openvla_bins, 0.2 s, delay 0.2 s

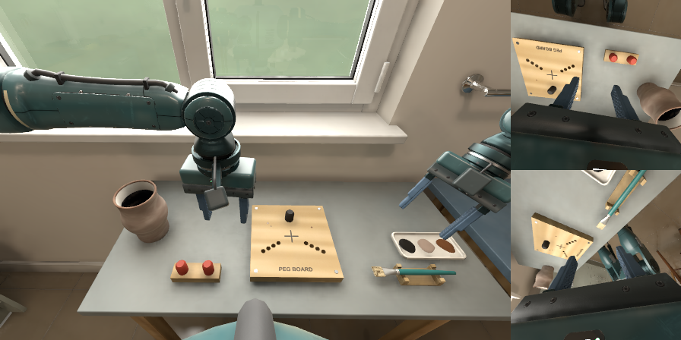R 332 92 420, -46 78 41, 63 62 -47, 70. L -56 83 405, 0 77 64, -99 -7 8, 58. Base. Head 0 40. Camera 520, 0 -77 -64

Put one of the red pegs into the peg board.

128 128 128 128 128 128 162 114 156 140 128 132 131 98 128 128 128 128 128
